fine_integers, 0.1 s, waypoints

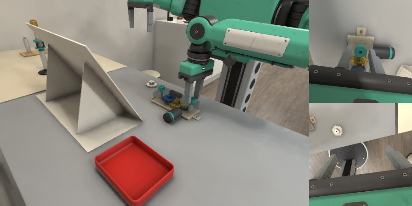R 430 -257 237, 0 0 -100, 0 -100 0, 110. L 507 110 70, 0 0 -100, 100 -4 0, 37. Base. Camera 960 406 354, -59 -62 -51, -74 68 3
42965,-25702,23661,-31404,1,22,11000,50737,10962,6992,22607,21754,-30,3700,0,0,0

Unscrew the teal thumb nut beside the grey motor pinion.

42939,-25681,23650,-31409,0,18,11000,50745,10973,6843,22779,21624,-18,4101,-17,6,7
